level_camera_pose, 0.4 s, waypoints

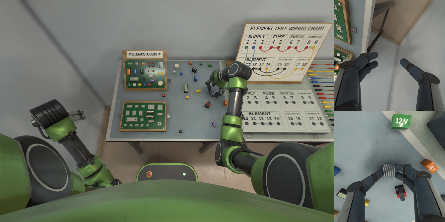R 262 753 470, 2 100 -2, 72 -3 -69, 22, tips 0 -20 146, 12 19 147, -12 19 147. L -419 651 261, 3 91 42, -93 18 -33, 48, tips 0 33 145, 12 -32 147, -12 -32 147. Base. Head 0 65. Camera 741, 0 91 42, 100 0 0
R565688368502600498572497431022t500500500i500500500m500500500 L395663315503591542407518467048t500500500i500500500m500500500 B500500500 E500500

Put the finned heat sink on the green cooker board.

R565689368504600497572495431003t500523490i500481493m500482493 L395663315502591542407518467048 B500499500
